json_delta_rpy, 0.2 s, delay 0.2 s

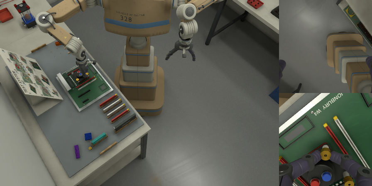R 313 -334 82, 0 0 -100, 100 3 0, 10, tips 0 -14 145, 0 13 146. L 369 254 361, 0 0 -100, 0 -100 0, 126, tips 0 75 146, 0 -74 147. Base. Camera 1136 69 1388, -47 -3 -88, -5 100 0

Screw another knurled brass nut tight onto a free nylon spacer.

{"right": {"position": {"x": -0.2, "y": 0.4, "z": -0.1}, "rotation": {"roll": -0.2, "pitch": 0.2, "yaw": 17.0}, "grip": 0.13, "thumb": {"thumb_x": 0.0, "thumb_y": -6.2, "thumb_z": 1.4}, "index": {"index_x": 0.0, "index_y": 7.6, "index_z": 1.8}}, "left": {"position": {"x": 0.0, "y": 0.3, "z": -0.1}}}
